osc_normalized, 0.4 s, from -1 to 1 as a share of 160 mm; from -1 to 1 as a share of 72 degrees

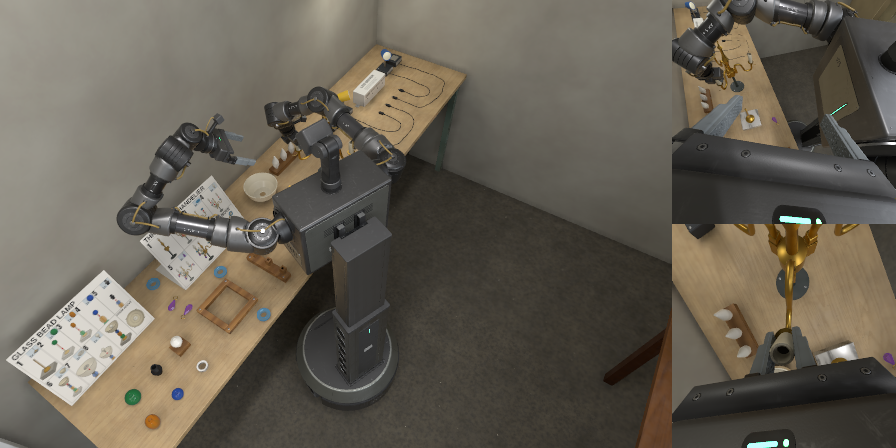R 639 -197 260, 4 -34 -94, -99 -13 0, 23. L 321 160 687, -8 -78 -62, -99 15 -6, 110. Base. Camera -777 507 1752, 50 -31 -80, -57 -82 -4

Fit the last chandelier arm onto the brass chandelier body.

[0.003, -0.002, -0.053, 0.000, 0.000, 0.000, 1.00, 0.000, 0.000, 0.000, 0.000, 0.000, 0.000, -1.00, 0.000, 0.000, 0.000]
